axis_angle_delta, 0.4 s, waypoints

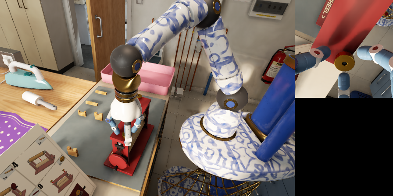R 467 146 202, 0 -1 -100, -93 37 0, 43, tips 0 -29 147, 25 15 146, -26 15 146. Base. Camera 454 512 621, -9 -80 -60, -100 6 8

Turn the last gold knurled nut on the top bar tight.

position: 0.0 0.0 0.0; rotation: -0.02 -0.02 1.00 2.6; gripper: 3.8; thumb: 0.0 0.5 0.0; index: -0.2 -0.1 0.1; middle: 0.2 -0.2 0.1
base: 0.0 0.0 0.0
